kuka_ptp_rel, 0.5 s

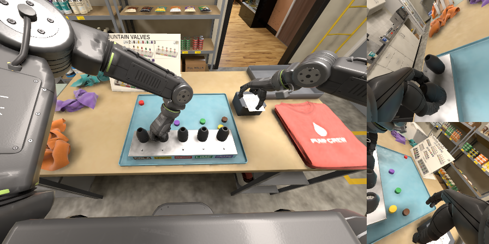R joints 122 74 -122 117 92 -49 10, 486 -266 175, 0 0 -100, 83 56 0, 65, tips 12 0 104, 20 78 106, 6 78 105, -8 34 56, -18 33 50. L joints 116 7 -131 101 126 -81 -164, 402 72 86, 4 -9 -100, 57 -81 10, 37, tips 14 -15 104, 20 -65 105, 5 -63 105, -8 -36 47, -19 -35 43. Torso joints 666. Base. Head -1 53. Camera 128 -4 527, 60 -1 -80, -2 -100 0

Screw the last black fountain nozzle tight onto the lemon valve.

R: PTP_REL {A1 -0.06, A2 -0.05, A3 -0.03, A4 0.01, A5 -0.08, A6 0.07, A7 0.07}
R: GRIP(66.1)
L: PTP_REL {A1 -0.09, A2 3.28, A3 -0.89, A4 -1.12, A5 7.26, A6 4.83, A7 15.59}
L: GRIP(44.4)
L: SET_thumb({thumb_x 0.2, thumb_y 15.4, thumb_z 2.1})
L: SET_index({index_x 0.5, index_y -10.4, index_z 1.1})
L: SET_middle({middle_x 0.0, middle_y -9.7, middle_z 1.3})
